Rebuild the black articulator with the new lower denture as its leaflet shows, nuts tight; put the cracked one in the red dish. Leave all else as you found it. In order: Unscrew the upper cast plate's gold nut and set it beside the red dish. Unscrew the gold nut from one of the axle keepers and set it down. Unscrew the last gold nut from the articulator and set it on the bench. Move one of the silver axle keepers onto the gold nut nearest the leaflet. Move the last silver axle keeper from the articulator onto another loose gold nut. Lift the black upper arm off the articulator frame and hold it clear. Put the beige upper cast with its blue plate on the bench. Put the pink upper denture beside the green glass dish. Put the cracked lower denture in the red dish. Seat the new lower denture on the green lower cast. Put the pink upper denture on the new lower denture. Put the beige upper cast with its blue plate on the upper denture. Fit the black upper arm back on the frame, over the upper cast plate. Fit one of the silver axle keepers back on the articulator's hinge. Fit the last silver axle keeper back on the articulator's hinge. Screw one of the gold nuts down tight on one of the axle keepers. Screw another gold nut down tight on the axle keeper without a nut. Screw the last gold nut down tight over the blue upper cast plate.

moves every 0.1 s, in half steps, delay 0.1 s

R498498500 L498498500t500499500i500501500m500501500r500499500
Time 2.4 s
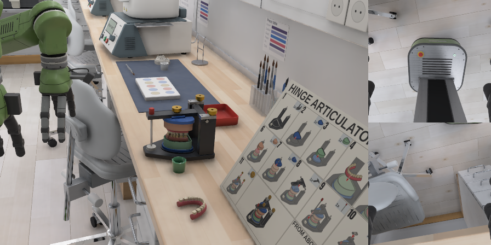C524 R424591399500600500495500600126t518426647i518574647m482574647r482426647e355555418 L426610488500600500505500400126t518574647i518426647m482426647r482574647e356564515

R503496510500516500500t500506500i500494500m500494500r500506500 L502488502500504500500t500494500i500506500m500506500r500494500
R511494523500540500500t500512500i500489500m500489500r500511500 L510470503500512500500t500488500i500512500m500512500r500488500
R522490538500566500500t500511500i500489500m500489500r500511500 L523446505500522500500t500489500i500512500m500512500r500488500
R530486551500588500500t500509499i500490499m500490499r500510499 L533426506500530500500t500491500i500511500m500511500r500489500
R533484559500600500500t500506500i500489500m500489500r500511500 L537414508500534500500t500494500i500511500m500511500r500489500e537430490
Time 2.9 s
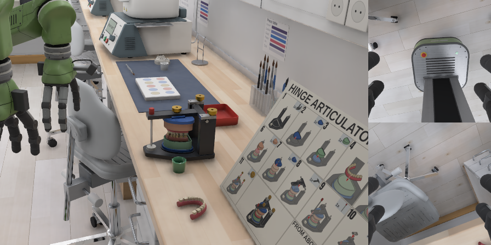C524 R429589406500600500536501593105t518439647i518561647m482561647r482439647e358554418 L431600489500600500491500400105t518561647i518440647m482440647r482560647e361559513

R535482560500604498500t500505500i500489500m500489500r500511500 L537410508500536500500t500495500i500511500m500511500r500489500e535412492
R535482558500606498500t500505500i500488500m500488500r500512500 L531420507500532500500t500495500i500511500m500511500r500489500e529420493
R533484559502606498500t500507500i500489500m500489500r500511500 L523436505500526500500t500493500i500511500m500511500r500489500
R535482558502606498500t500508500i500489500m500489500r500511500 L515460504500516498500t500492500i500511500m500511500r500489500
R535482558502604498500t500508500i500488500m500488500r500512500 L506482501t500491500i500512500m500512500r500488500
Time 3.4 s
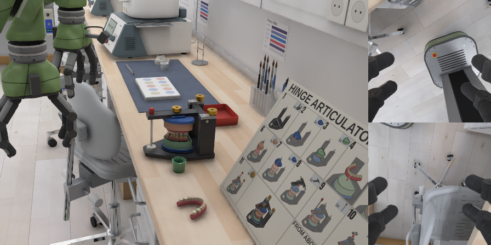C524 R438585421500600499597501526078t518449647i518544647m482544647r482456647e366550419 L438583491500600500466500406078t518550647i518457647m482457647r482543647e368542512

R530484553502594500500t500509500i500488500m500488500r500512500 Lt500491500i500512500m500512500r500488500
R525488543502578500500t500509500i500488500m500488500r500512500 L498498500500500500500t500491500i500512500m500512500r500488500
R515490528502552498500t500509500i500488500m500488500r500512500 Lt500492500i500512500m500512500r500488500
Rt500511500i500495500m500495500r500505500 Lt500489500i500506500m500506500r500494500
Rt500512500i500494500m500494500r500506500 Lt500488500i500506500m500506500r500494500
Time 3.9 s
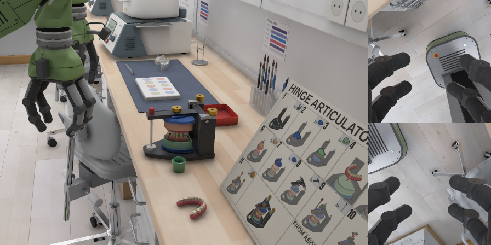C524 R444583431500600500595500469047t518464647i518527647m482527647r482473647e373548421 L439582491500600500466500406047t518536647i518473647m482473647r482527647e368542512

R496498498500500500500t500512500 Lt500488500
Rt500504499i500491498m500491498r500509498 Lt500496499i500509498m500509498r500491498
Rt500514496i500477492m500477492r500523492 Lt500486495i500522492m500522492r500478492
Rt500502499i500498499m500498499r500502499 Lt500497500i500499500m500499500r500501500
R500506500t500509498i500493498m500493498r500507498e500504500 L498506500e502506500
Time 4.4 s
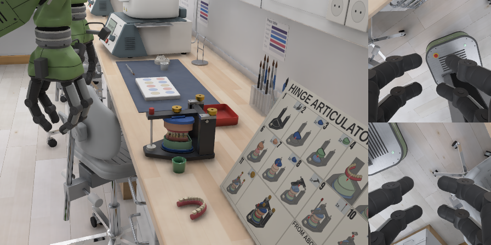C524 R444583430500600500595500469015t518480644i518511643m482511643r482489643e373548421 L439582491500600500466500406015t518519644i518489643m482489643r482511643e368542512

R498518500t500496502i500512504m500512504r500488504e500518500 L498518500e502518500
R498532500i500509503m500509503r500491503e500534500 L498532500e502532500
R498538500e500540500 L498538500e502538500
R498532500e502534500 L498532500e502534500
R498518500e500520500 L498518500e502522498
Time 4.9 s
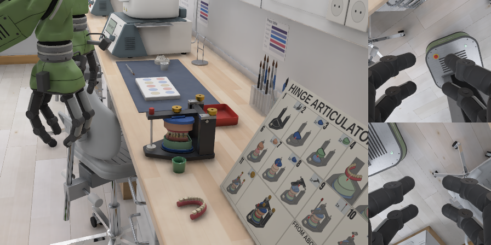C524 R444590430500600500595500469030t518477646i518523647m482523647r482477647e373555421 L439590491500600500466500406030t518523647i518477647m482477647r482523647e368549512

hold
hold
hold
B504499502
B511497505
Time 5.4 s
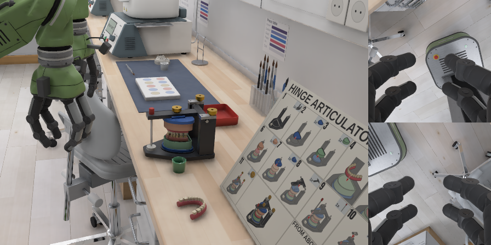C524 R444591430500600500595500469030t518476646i518523647m482523647r482477647e373556421 L439590491500600500466500406030t518523647i518477647m482477647r482523647e368550512

B521495510
B531493515
B540492519
B546490522
B551489525
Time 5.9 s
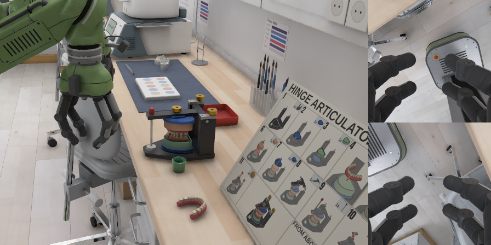C524 R462591434500600500597500474030t518476646i518523647m482523647r482477647e392556421 L454590494500600500471500404030t518523647i518477647m482477647r482523647e382550511

B555488527
L496498500 B557488527
B557488527
B555489526
B551489524
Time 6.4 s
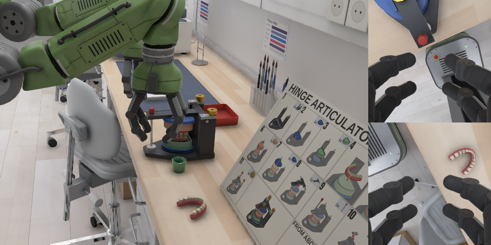C524 R495591443500600500599500484030t518476646i518523647m482523647r482477647e426556423 L480590502500600500481500402030t518523647i518477647m482477647r482523647e407550512

B545490522
B539491519
B530494515
B521495510
B511497505
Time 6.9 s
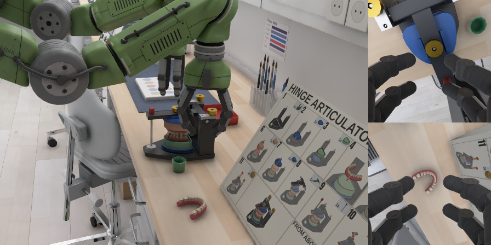C524 R515591450499600500599501490030t518476646i518523647m482523647r482477647e446556426 L497591508500600500487500401030t518523647i518477647m482477647r482523647e422550514

hold
hold
hold
hold
hold
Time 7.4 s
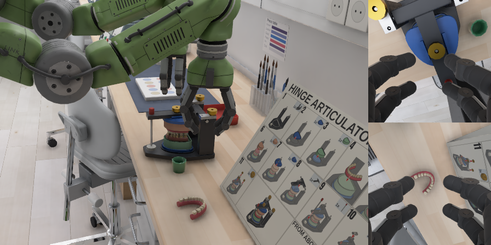C524 R514591450500600500600500490030t518476646i518523647m482523647r482477647e447556426 L496590508500600500487500401030t518523647i518477647m482477647r482523647e423550514

hold
hold
hold
hold
L487514491
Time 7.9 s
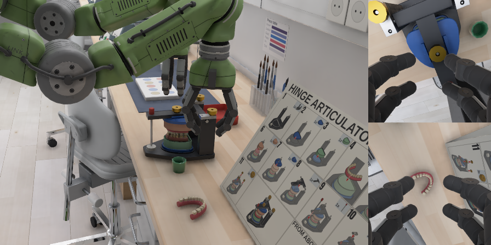C524 R515591451500600500600500490030t518476646i518523647m482523647r482477647e448556426 L497590508500600500487500401030t518523647i518477647m482477647r482523647e423550514

L482530486500502500500
L483542488
L489542493500502500500e486518500
L496540496e490512501
L498534498
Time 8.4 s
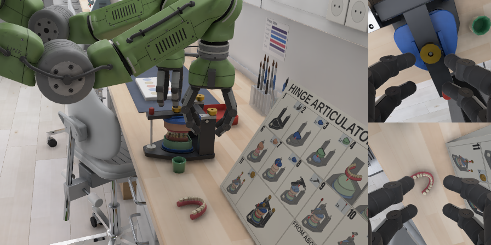C524 R515591451500600500600500490030t518476646i518523647m482523647r482477647e448556426 L494600506500600500486500401030t518523647i518477647m482477647r482523647e420555513

L496520498
hold
hold
hold
hold
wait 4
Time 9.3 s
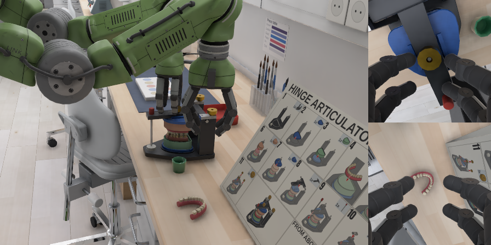C524 R515591451500600500600500490030t518476646i518523647m482523647r482477647e448556426 L494602506500600500486500401030t518523647i518477647m482477647r482523647e419556513

Lt500495500i500505500m500505500r500495500
L500500502
Lt500494500i500505500m500505500r500495500
Lt500495500i500505500m500505500r500495500
Lt500498500i500501500m500501500r500499500
Lt500494497i500509497m500507497r500493497
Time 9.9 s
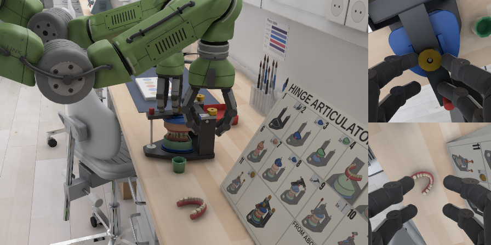C524 R515591451500600500600500490030t518476646i518523647m482523647r482477647e448556426 L494602506500600500486500401021t518518648i518481647m482483647r482517647e419556513

Lt500489495i500516493m500514494r500486494
L498500498500492500500t500485493i500521491m500517492r500483492
L497498492500454500500t500486494m500512495r500488495
L498498486500410500500t500485494m500508497r500492497
L502498484500386500500
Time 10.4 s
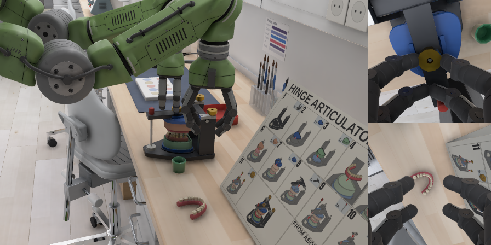C524 R515591451500600500600500490030t518476646i518523647m482523647r482477647e448556426 L494603505500600500517500401019t518517646i518482646m482494642r482506642e420558513

L506498485502382500500
L509498487502382500500
L513498488500382500500
L513498492500380498500e520508496
L514498496500382500500e518498496
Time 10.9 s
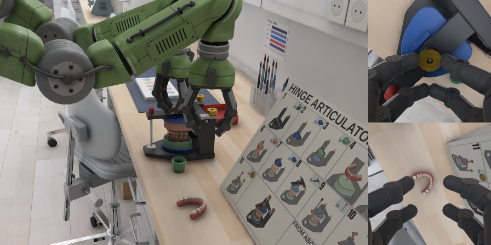C524 R515591451500600500600500490030t518476646i518523647m482523647r482477647e448556426 L497603501500600500594500466019t518517646i518483646m482494642r482506642e424562512

L514498498500382500500e518498498
L514498502500382500500e518500498
L513498507500380500500e514498500
L511498511500382500500e512496501
L510498513500382500500e512500503
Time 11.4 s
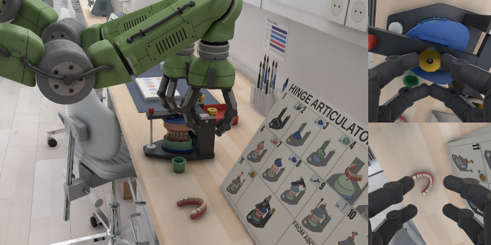C524 R515591451500600500600500490030t518476646i518523647m482523647r482477647e448556426 L502603502500600500577501564019t518517646i518483646m482494642r482506642e428562512

L508498515502380500500e510502503
L504498518502380500500e506500503
L500498518500382500500e503498506
L496498517500382500500e499500506
L492498517500382500500e494500505
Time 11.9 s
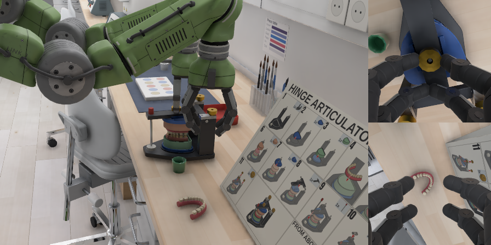C524 R515591451500600500600500490030t518476646i518523647m482523647r482477647e448556426 L503603506500600500482500598019t518517646i518483646m482494642r482506642e430562513

L488498515500382500500e491502505
L485498514500382500500e489502505
L483498510500382500500e486500504
L483496506500382500500e484500502
L480498502500380500500e484500502
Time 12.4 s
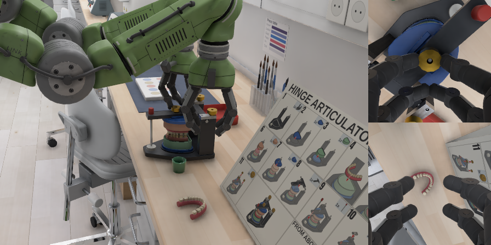C524 R515591451500600500600500490030t518476646i518523647m482523647r482477647e448556426 L500602510500600500406500533019t518517646i518483646m482494642r482506642e426562514

L480498500500380500500e484500502
L479498496500382500500e484504500
L483498494500390500500e490512499
L487498495500428500500
hold
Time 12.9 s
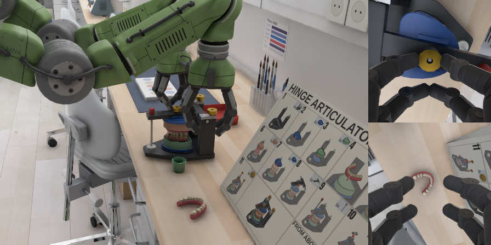C524 R515591451500600500600500490030t518476646i518523647m482523647r482477647e448556426 L496602509500600500417500444019t518517646i518483646m482494642r482506642e423564514

hold
L500498500500500500500
hold
Lt500489496i499516494m500506497r500494497
Lt500496499i500505498m500502499r500498499
Lt500501500i500499500m500499500r500501500
Lt500501500i500499500m500499500r500501500
L498498500500508500500t500502500i500498500m500498500r500502500
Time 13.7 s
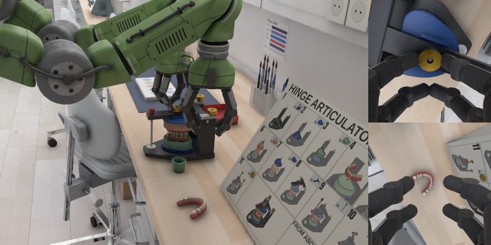C524 R515591451500600500600500490030t518476646i518523647m482523647r482477647e448556426 L496602509500600500418500442022t518519647i518481646m482493643r482507643e423564514

L504498502500548500500i500498500m500498500r500502500
L511498505500592500500t500505500i500495500m500492501r500508501
L514500502500616500500t500503500m500489503r500511503
L516500500500620500500m500489503r500511503
L516498496500620500500i500499500m500492503r500508503
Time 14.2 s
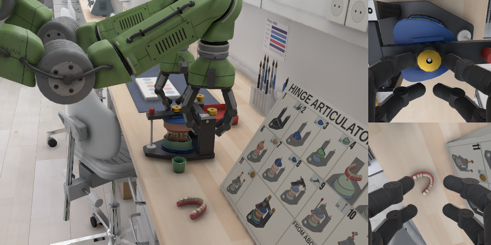C524 R515591451500600500600500490030t518476646i518523647m482523647r482477647e448556426 L499602510500600500400500503031t518523647i518476647m482484644r482516644e425560514

L515498494500620500500i500501500m500495501r500505501
L511498489500620500500i500501500m500497501r500503501
L509498487498622498500m500498500r500502500
L506498483498620500500e504476498
Re500500500 L504500483500620500500m500499500r500501500e504474496
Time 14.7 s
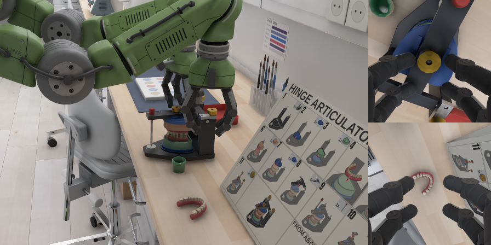C524 R515591451500600500600500490030t518476646i518523647m482523647r482477647e448556426 L503602507500600500455500589031t518523647i518477646m482477646r482523646e428555513

L500498482500620498500
L494500483500622498500
L492498483500622500500
L488498483500620500500
L486498487500620500500e490502497
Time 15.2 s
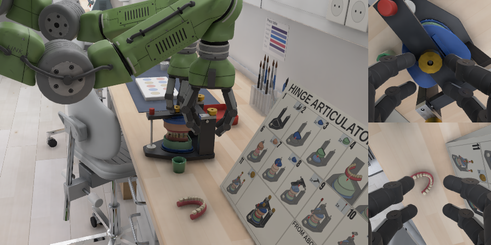C524 R515591451500600500600500490030t518476646i518523647m482523647r482477647e448556426 L502602503499600500557500582031t518523647i518477646m482477646r482523646e426550512

L483500490500620500500e488512499
L481500494500622500500e486510500
L479498496500620500500e484504502
L480498500500620500500e484506502
L480498504500620500500e484506504
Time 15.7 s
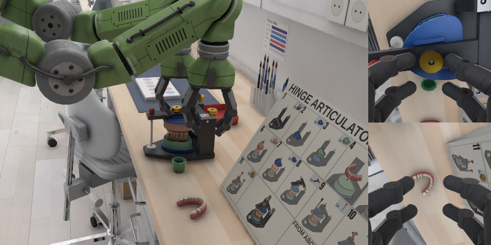C524 R515591451500600500600500490030t518476646i518523647m482523647r482477647e448556426 L498602501500600501599500489031t518523647i518477646m482477646r482523646e422552512

L481500510500622500500e486504504
L483500512500614502500e488502503
L491498507500574500500e494502503
L496498502e500500500
L498500500500504500500e502500500
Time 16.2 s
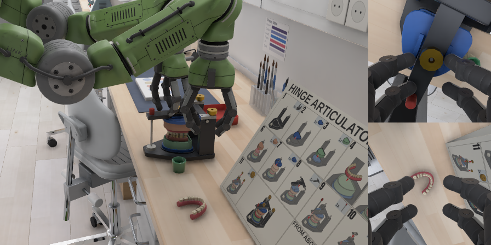C524 R515591451500600500600500490030t518476646i518523647m482523647r482477647e448556426 L495602503500600500556500417031t518523647i518477646m482477646r482523646e419553513

Le502500500
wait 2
Lt500496500i500503500m500502500r500498500
Lt500494500i500505500m500504500r500496500
Lt500494500m500504500r500496500
Lt500499499i500505500m500504500r500496500
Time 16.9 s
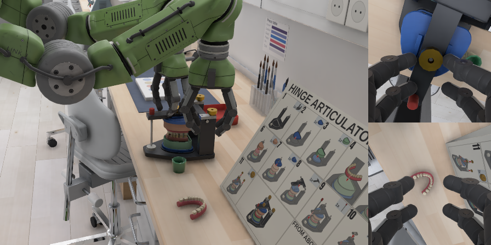C524 R515591451500600500600500490030t518476646i518523647m482523647r482477647e448556426 L495602503500600500556500417024t518519647i518480647m482479646r482521646e420553513

Lt500500499i500505500m500504500r500496500
Li500500499m500504500r500496500
Lt500498500i500502500m500501500r500499500
Lt500493498i500509497m500507497r500493497
Lt500488496i500517494m500514494r500486494
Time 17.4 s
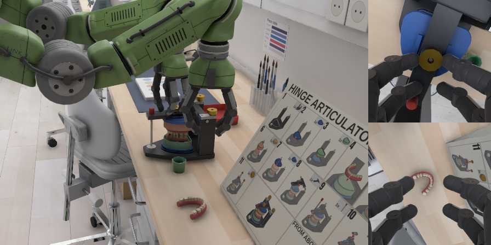C524 R515591451500600500600500490030t518476646i518523647m482523647r482477647e448556426 L495602503500600500556500417022t518519647i518482647m482484646r482516646e420553513

Lt500485494i500520491m500517492r500483492
L498498500500492500500m500511495r500489495
L504498496500452500500t500485494i500521492m500508497r500492497
L509498491500408500500i500520492
L513498488500386500500
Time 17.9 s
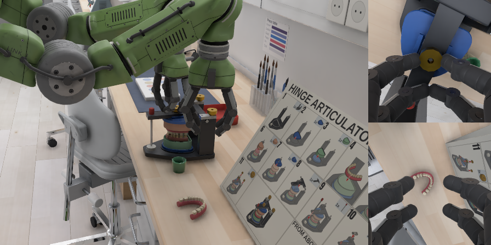C524 R515591451500600500600500490030t518476646i518523647m482523647r482477647e448556426 L496602502500600500573500432019t518518646i518483646m482494642r482506642e421554512

L515498492500380500500
L518498496500378500500
L516498500500378498500
L515498504500378498500
L515498508500380500500
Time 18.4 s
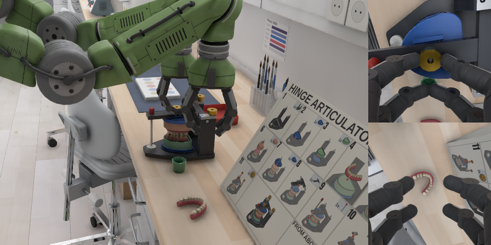C524 R515591451500600500600500490030t518476646i518523647m482523647r482477647e448556426 L500602501500600500595500531019t518518646i518483646m482494642r482506642e427560512

L514498513500380500500
L510498515500380500500
L506498515500380500500e512506503
L502498518500378500500e506498503
L498498518500378500500e502496504
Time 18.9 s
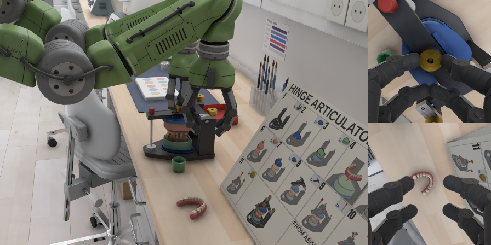C524 R515591451500600500600500490030t518476646i518523647m482523647r482477647e448556426 L504602504500600500518500598019t518518646i518483646m482494642r482506642e430562512

L494498519500380500500e498498504
L490498517500380500500e496500504
L486498516500378500500e493500505
L483498512500378500500e488500503
L481498508500378500500e486498504
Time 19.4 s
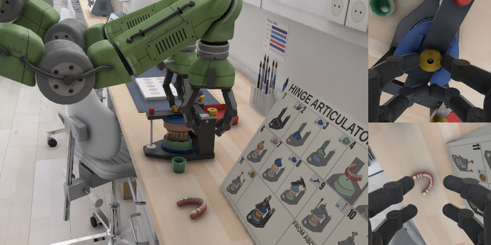C524 R515591451500600500600500490030t518476646i518523647m482523647r482477647e448556426 L502602509500600500422500563019t518518646i518483646m482494642r482506642e428562514

Re502502500 L478498504500378500500e484496502
L478498501500378500500
L479498496500378500500
L481498494500388500500
L487498495500428500500
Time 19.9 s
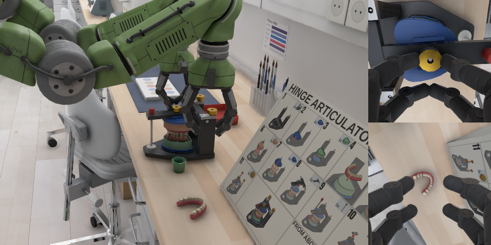C524 R515591451500600500600500490030t518476646i518523647m482523647r482477647e448556426 L497602509500600500408500461019t518518646i518483646m482494642r482506642e424565514

L494498499500472502500
L498498500500494502500
hold
hold
hold
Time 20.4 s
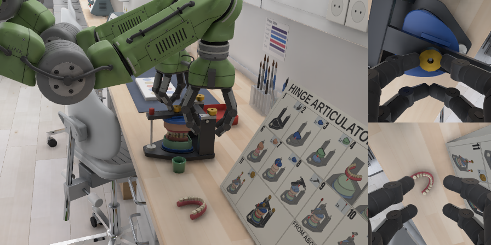C524 R515591451500600500600500490030t518476646i518523647m482523647r482477647e448556426 L496602509500600500419500442019t518518646i518483646m482494642r482506642e424566514

Lt501489496i499516494m500506497r500494497
Lt500496499i500505498m500502499r500498499
Lt500501500i500499500m500499500r500501500
L498498500500508500500t500501500i500499500m500499500r500501500
L504498502500548500500t500502500i500498500m500498500r500502500
L511500505500592500500i500498500m500498500r500502500
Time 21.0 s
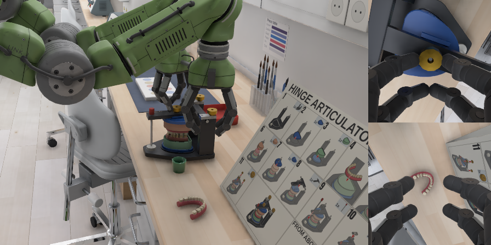C524 R515591451500600500600500490030t518476646i518523647m482523647r482477647e448556426 L496602509500600500416500446023t518520647i518481647m482493643r482507643e424565514

L517500504498616498500t500505500i500495500m500492501r500508501
L516500500498622500500i500495500m500489503r500511503
L516498496500622500500t500502500i500497500m500489503r500511503
L513498492500620498500i500499500m500492503r500508503
L513498488500620498500m500495502r500505502
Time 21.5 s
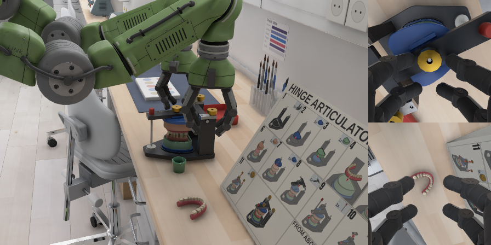C524 R515591451500600500600500490030t518476646i518523647m482523647r482477647e448556426 L501602509499600500410499544032t518524647i518476647m482481645r482519645e427560514

L511498487500622500500i500501500m500497501r500503501
L506498485500620500500m500498500r500502500
L502498484500620498500
L500500482500620498500
L496498480500622500500
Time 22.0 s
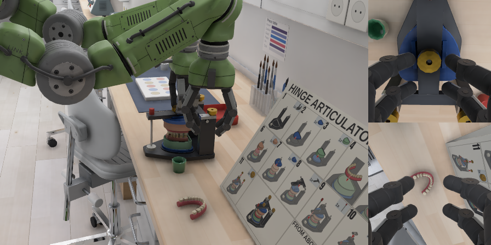C524 R515591451500600500600500490030t518476646i518523647m482523647r482477647e448556426 L503602505500600500497500600031t518524647i518477647m482477647r482523647e428556513

L490498483500622500500
L488498485500620500500
L485500488500620500500
L483500488498620500500
L481500494500620500500e484496500
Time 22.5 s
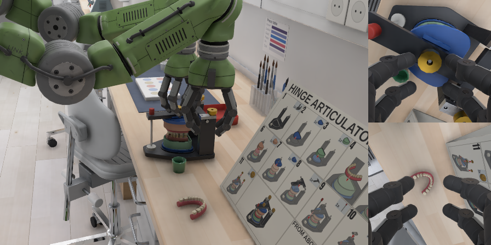C524 R515591451500600500600500490030t518476646i518523647m482523647r482477647e448556426 L501602501500600500587500550031t518524647i518477647m482477647r482523647e425551512

L480498498500620500500e484504502
L480498502500622500500e484508502
L480498504500622500500e484508504
L483500508500620500500e486506504
L485500512500612500500e488502503
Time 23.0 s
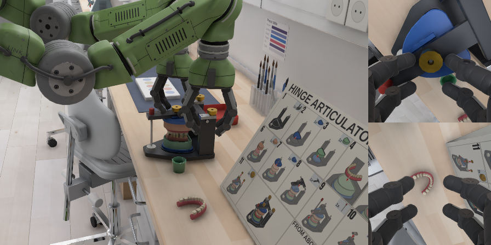C524 R515591451500600500600500490030t518476646i518523647m482523647r482477647e448556426 L496602501500600500585500447031t518524647i518477647m482477647r482523647e421553512

L489500509500574500500
hold
hold
hold
Lt500494500i500505500m500505500r500495500
L498498500500500500500
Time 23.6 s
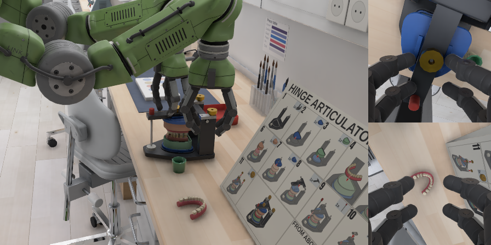C524 R515591451500600500600500490030t518476646i518523647m482523647r482477647e448556426 L495602503500600500555500417031t518524647i518477647m482477647r482523647e419553513

Lt500494500i500505500m500505500r500495500
Lt500499499i500505500m500505500r500495500
L498500500t500498499i500502500m500502500r500498500
Lt500493497i500508497m500507497r500493497
Lt500487496i500515494m500513495r500487495
